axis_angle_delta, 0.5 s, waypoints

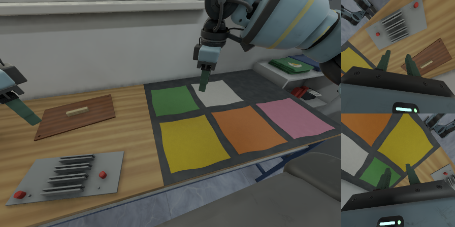R 496 -243 261, -1 0 -100, -77 64 1, 41. L 498 242 263, -1 1 -100, 76 65 0, 41. Base. Head -18 45. Camera 187 -26 483, 67 -22 -71, -31 -95 0

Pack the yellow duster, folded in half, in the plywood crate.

right position: 0.0 0.1 0.0
left position: 0.0 0.1 0.0
base: -1.9 -6.6 -0.9
